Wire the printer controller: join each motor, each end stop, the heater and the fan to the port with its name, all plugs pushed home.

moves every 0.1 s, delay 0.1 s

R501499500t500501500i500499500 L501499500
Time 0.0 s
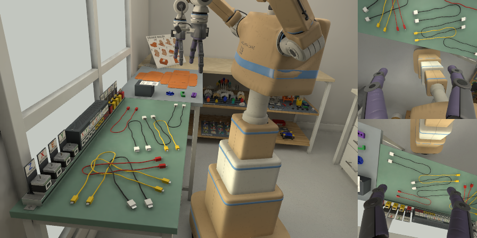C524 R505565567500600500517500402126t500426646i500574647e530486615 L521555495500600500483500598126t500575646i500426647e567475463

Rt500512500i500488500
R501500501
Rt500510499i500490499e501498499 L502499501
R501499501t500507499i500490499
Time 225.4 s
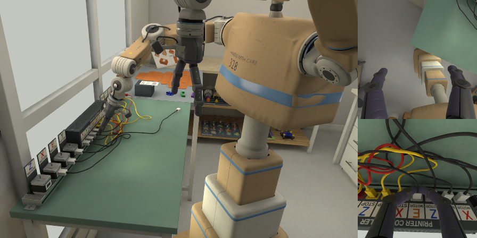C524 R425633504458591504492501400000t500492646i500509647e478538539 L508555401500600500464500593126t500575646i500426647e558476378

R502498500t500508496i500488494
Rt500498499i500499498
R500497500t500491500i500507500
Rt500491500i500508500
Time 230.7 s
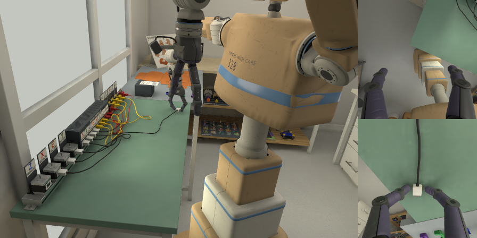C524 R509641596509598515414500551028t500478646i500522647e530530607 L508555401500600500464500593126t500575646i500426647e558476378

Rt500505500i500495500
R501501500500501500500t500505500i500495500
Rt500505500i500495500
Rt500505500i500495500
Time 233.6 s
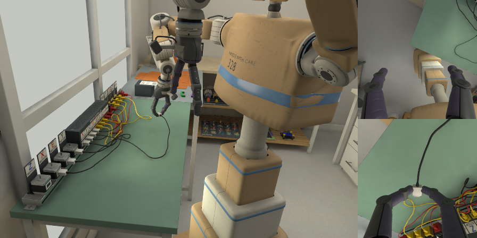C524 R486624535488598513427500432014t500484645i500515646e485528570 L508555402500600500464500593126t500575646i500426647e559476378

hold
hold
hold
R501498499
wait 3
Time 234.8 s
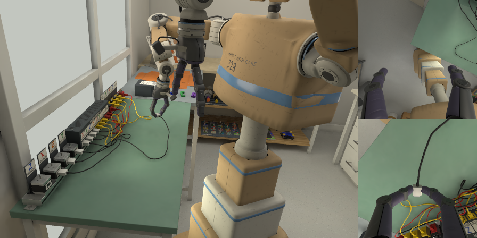C524 R482624530488599512430500429014t500484645i500515646e478528563 L510555398500600500460500591126t500575646i500426647e564476376

B508503556
R501498499 B508503563
B509504570
R502498500500500501500 B510505576
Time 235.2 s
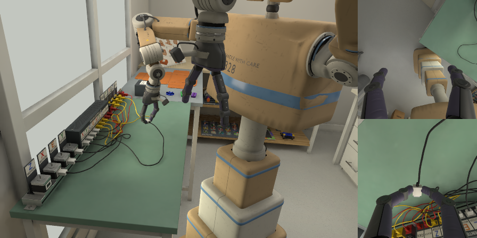C524 R471624509486599510443500418014t500484645i500515646e461528540 L522555384500600500444500583126t500575646i500426647e579476372

B511505579
B511504579
B510504578
B509504572
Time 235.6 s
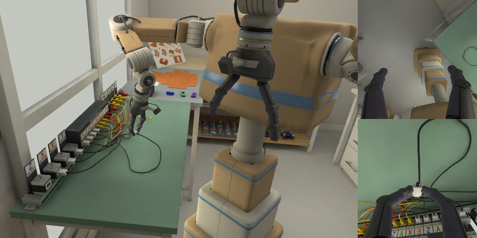C524 R463624479484598506464500407014t500484645i500515646e445528506 L541555369500600500427500568126t500575646i500426647e600476371

B509504568
B509504561
B507503552
B506502543
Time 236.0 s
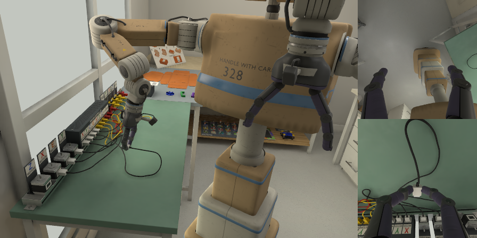C524 R461624453483598503483500401014t500484645i500515646e439528478 L559555360500600500415500552126t500575646i500426647e615476373

B504501531
B502501518
hold
hold
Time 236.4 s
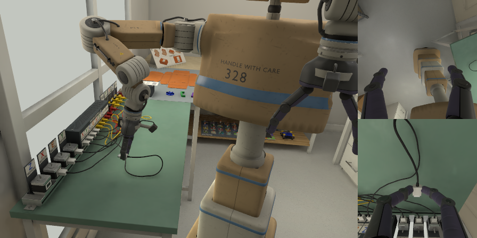C524 R462624443483598502491500400014t500484645i500515646e438528468 L567555358500600500411500545126t500575646i500426647e621476375

hold
hold
hold
hold
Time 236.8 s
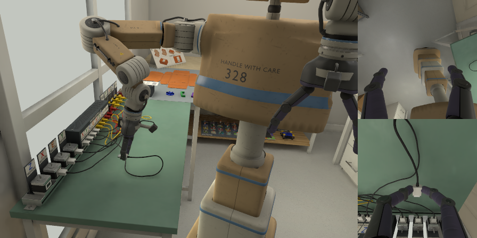C524 R462624443483598501491500400014t500484645i500515646e438528468 L567555358500600500411500545126t500575646i500426647e620476375

hold
R496498496
R489498489
R478498479
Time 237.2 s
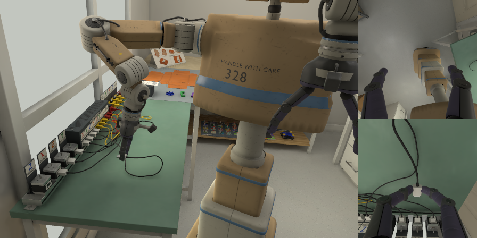C524 R460624441483598502491500400014t500484645i500515646e438528469 L567555358500600500411500545126t500575646i500426647e620476375

R469499472
R463500467
R461501466t500521490i500468482
R459503466t500525488i500464478e505500481
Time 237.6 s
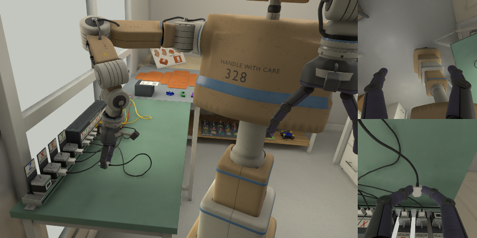C524 R445624427483599502490501400014t500484645i500515646e438528467 L567555358500600500411500545126t500575646i500426647e620476375

R458505467t500529485i500459473e507502477
R460509472499499501500t500532482i500456468e508506478
R464513478t500535478i500452462
R473513486t500536477i500451460
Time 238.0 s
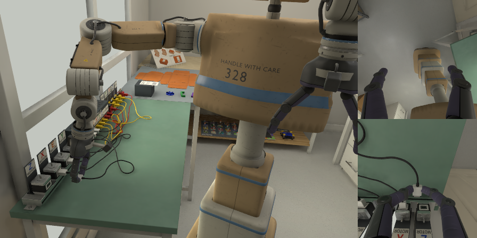C524 R428629414483599502491501400013t500485645i500514646e442530458 L567555358500600500411500545126t500575646i500426647e621475374

R484510493
R493504497
Rt500531482i500455467
Rt500526486i500461475
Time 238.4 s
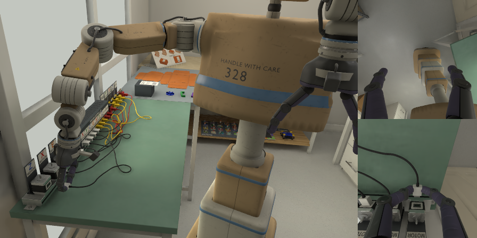C524 R423632412483599502491500400013t500485645i500514646e443533455 L567555358500600500411500545126t500575646i500426647e621475374

Rt500520491i500468482
Rt500516493i500473486
Rt500517493
R498497501500500501500
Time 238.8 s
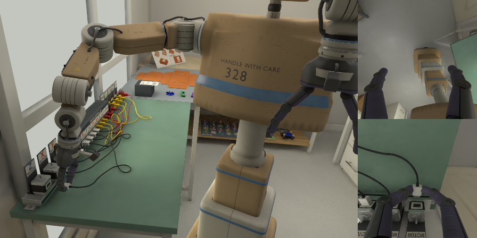C524 R423632411483598501491500400014t500484646i500515646e443533455 L567555358500600500411500545126t500575646i500426647e621475374

R491497502499500503500
R487497502499500503500
R488498502499499502500
R491498502
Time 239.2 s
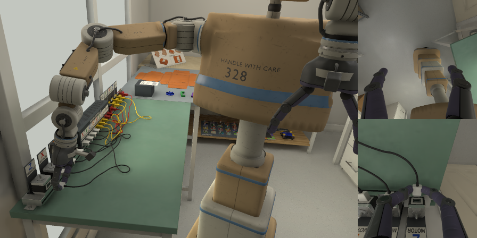C524 R418631412480598500492498400014t500484646i500514646e443533456 L567555358500600500411500545126t500575646i500426647e621475374

R495498502
R497498501
R498498501
R499498501
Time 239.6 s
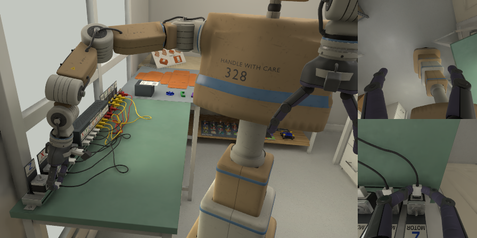C524 R415631412479598500492498400014t500484646i500514646e443533456 L567555358500600500411500545126t500575646i500426647e621475374

R499498502
R499498502
R498499502
R496499503t500522489i500468482
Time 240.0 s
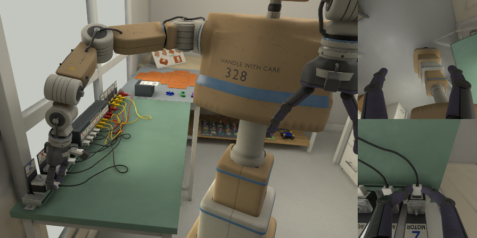C524 R415632412480598500492498400014t500484646i500514646e443533456 L567555358500600500411500545126t500575646i500426647e621475374

R495499503t500526487i500464478
R493499504t500529484i500460473
R492499504t500532481i500456468
R490499504t500535478i500452463
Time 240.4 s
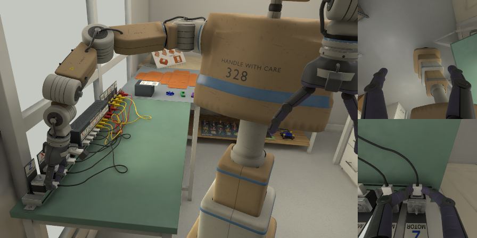C524 R413631412480598500493498400013t500485645i500514645e443533456 L567555358500600500411500545126t500575646i500426647e621475374

R490499505t500536477i500451460
R491499505
Rt500536476i500451461
hold
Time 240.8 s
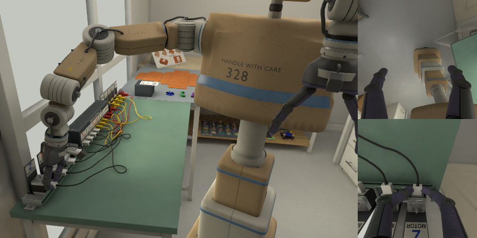C524 R413632412481598500493498400013t500486645i500515645e443534456 L568555358500600500411500545126t500575646i500426647e620475374

hold
R497498503t500528484i500460474
R501498501500500501500t500510496i500484494
R502498501t500499500i500501500
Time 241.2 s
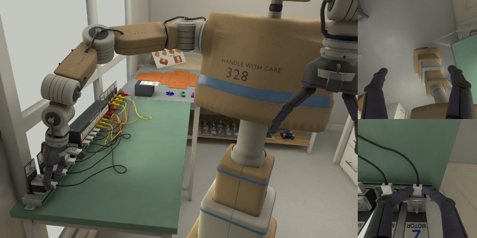C524 R413632412480598500493498400014t500485645i500515646e443534456 L567555358500600500411500545126t500575646i500426647e620475374

Rt500497500i500503500
R502495501500500500500t500497500i500503500
R504491500
R510482499
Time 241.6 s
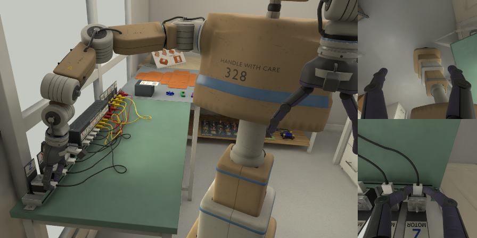C524 R413630412480598500493498400021t500481645i500519646e443533456 L567555358500600500411500546126t500575646i500426647e620475374

R516474499t500494500i500506500
R525467498t500489500i500511500e498479503 Le497502500
R532465497t500490501
R537467496t500494501
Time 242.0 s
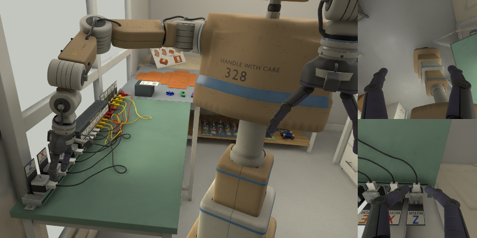C524 R422618411480598499493498400039t500472646i500527646e441524459 L567555358500600500411500545126t500575646i500426647e621476374

R538471496i500503500
R531479497t500499500
R521487499t500499500e504491493
R511493500e504492493
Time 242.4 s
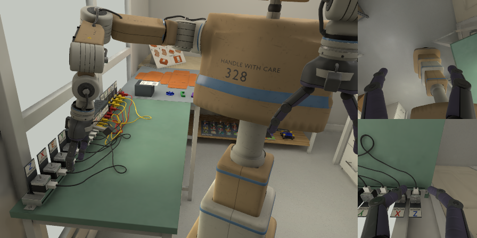C524 R435609410480598499493498400044t500469646i500530646e442519459 L567555358500600500411500545126t500575646i500426647e620476375

hold
hold
hold
hold
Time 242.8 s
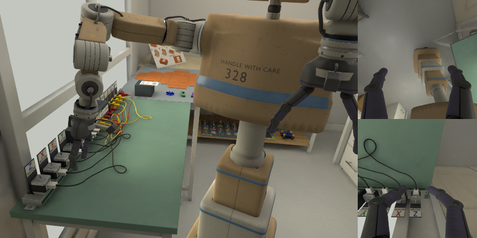C524 R435609410480598500493498400044t500469646i500530646e442518458 L567555358500600500411500545126t500575646i500426647e620476375

hold
hold
hold
hold
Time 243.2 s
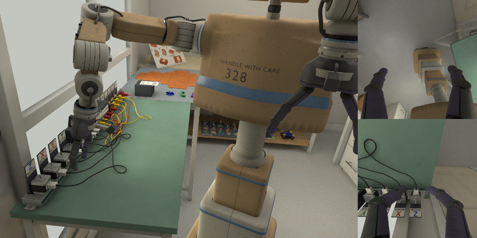C524 R435609410480598500493498400044t500469646i500530646e442518458 L567555358500600500411500545126t500575646i500426647e621476375

hold
hold
hold
hold
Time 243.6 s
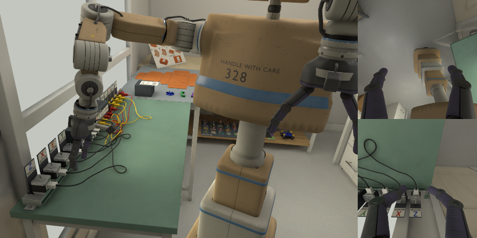C524 R435609410480598500493498400044t500469646i500530646e442518458 L567555358500600500411500545126t500575646i500426647e621476375

done
